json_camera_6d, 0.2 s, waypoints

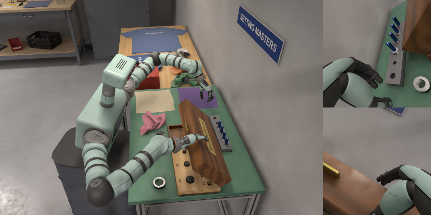R 151 159 1128, 48 36 80, 83 -49 -27, 81, tips 13 -11 103, 17 87 105, 3 90 105. L 260 -51 1515, 2 80 60, -78 -37 51, 29, tips 12 -19 105, 18 -60 105, 4 -60 105. Base. Camera 1847, -2 -80 -60
{"right": {"position": [0.151, 0.159, 1.128], "rotation": [-0.294, -0.792, 0.536, 0.827, -0.492, -0.272], "gripper": 0.081, "thumb": [0.013, -0.011, 0.103], "index": [0.017, 0.087, 0.105], "middle": [0.003, 0.090, 0.105]}, "left": {"position": [0.260, -0.051, 1.515], "rotation": [-0.631, 0.476, -0.613, -0.775, -0.369, 0.512], "gripper": 0.029, "thumb": [0.012, -0.019, 0.105], "index": [0.018, -0.060, 0.105], "middle": [0.004, -0.060, 0.105]}, "base": [0.000, 0.000, 0.000]}

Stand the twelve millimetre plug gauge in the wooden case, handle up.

{"right": {"position": [0.130, 0.179, 1.141], "rotation": [-0.341, -0.790, 0.509, 0.780, -0.540, -0.316], "gripper": 0.081, "thumb": [0.013, -0.010, 0.103], "index": [0.017, 0.089, 0.104], "middle": [0.003, 0.090, 0.105]}, "left": {"position": [0.260, -0.050, 1.516], "rotation": [-0.633, 0.472, -0.613, -0.774, -0.370, 0.514], "gripper": 0.029, "thumb": [0.013, -0.018, 0.104], "index": [0.018, -0.060, 0.105], "middle": [0.004, -0.061, 0.106]}, "base": [0.001, 0.000, -0.001]}
